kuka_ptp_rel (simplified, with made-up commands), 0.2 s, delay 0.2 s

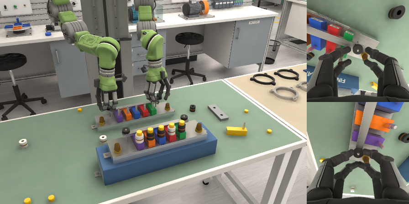R joints -27 -16 70 43 33 -121 42, 470 -40 80, 6 -13 -99, 91 42 0, 16, tips 18 -15 145, 18 18 145, -18 4 145, -18 -4 145. L joints -4 -34 65 73 36 -120 -14, 440 196 82, 13 8 -99, -53 85 0, 34, tips 19 25 146, 18 -25 147, -18 -25 146, -18 25 146. Torso joints 768. Base. Camera 1433 -18 680, -84 16 -52, 19 98 0

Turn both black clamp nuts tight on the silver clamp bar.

R: GRIP(1.7)
L: GRIP(24.9)
L: SET_thumb({thumb_x -0.4, thumb_y -4.5, thumb_z 0.0})
L: SET_index({index_x 0.0, index_y 4.9, index_z -0.1})
L: SET_middle({middle_x 0.0, middle_y 5.0, middle_z -0.1})
L: SET_ring({ring_x 0.0, ring_y -5.3, ring_z -0.1})
